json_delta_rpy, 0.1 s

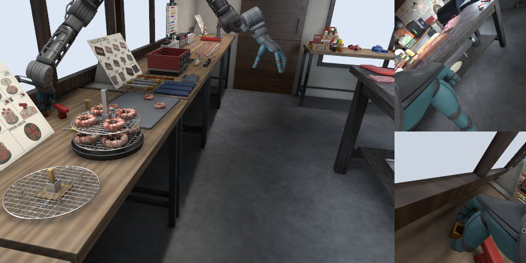R -225 -517 888, -9 -7 -99, -69 73 1, 44, tips 15 17 124, 24 76 125, 6 76 125, -10 40 66. L 562 45 1103, 0 0 -100, -100 0 0, 96, tips 15 12 123, 21 -106 124, 4 -106 125, -13 -107 122. Base. Camera 951 -1216 1368, -45 79 -42, 85 52 5

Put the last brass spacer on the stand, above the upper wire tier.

{"right": {"grip": 0.41, "thumb": {"thumb_x": 0.0, "thumb_y": 6.1, "thumb_z": 0.0}, "index": {"index_x": 0.0, "index_y": -5.8, "index_z": -0.1}, "middle": {"middle_x": 0.0, "middle_y": -5.2, "middle_z": -0.1}}}
